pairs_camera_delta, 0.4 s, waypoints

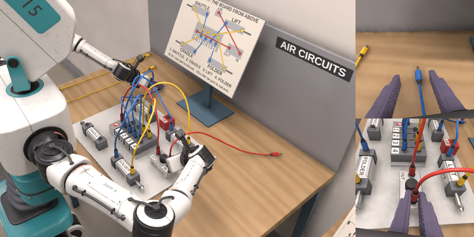R -22 146 1257, -35 13 93, 88 -31 37, 14. L -109 -169 1708, 48 10 87, 78 40 -48, 57. Base. Camera 1000, 0 -77 -64

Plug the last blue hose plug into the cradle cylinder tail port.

R: position x=+0 y=+2 z=+2 rotation rx=-0.3 ry=+0.0 rz=+0.0 grip=-14 | L: position x=+23 y=+15 z=+34 rotation rx=-0.5 ry=+0.8 rz=+0.9 grip=-30 | base forward=+0 left=+0 turn_left=+0.0
